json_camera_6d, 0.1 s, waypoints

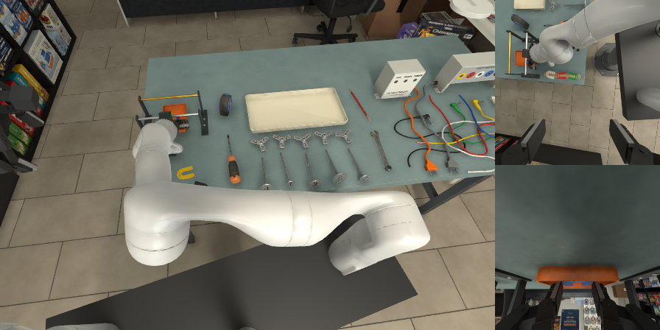R -273 -154 929, -10 -33 94, -99 11 -6, 42. L -384 -39 448, 9 39 92, 20 90 -40, 85. Camera 750, 0 -51 -86
{"right": {"position": [-0.273, -0.154, 0.929], "rotation": [0.080, 0.938, 0.339, -0.992, 0.107, -0.064], "gripper": 0.042}, "left": {"position": [-0.384, -0.039, 0.448], "rotation": [0.976, -0.217, -0.005, 0.197, 0.895, -0.400], "gripper": 0.085}}

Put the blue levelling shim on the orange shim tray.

{"right": {"position": [-0.273, -0.154, 0.930], "rotation": [0.077, 0.943, 0.325, -0.992, 0.104, -0.067], "gripper": 0.032}, "left": {"position": [-0.384, -0.038, 0.448], "rotation": [0.976, -0.217, -0.005, 0.197, 0.895, -0.401], "gripper": 0.085}}
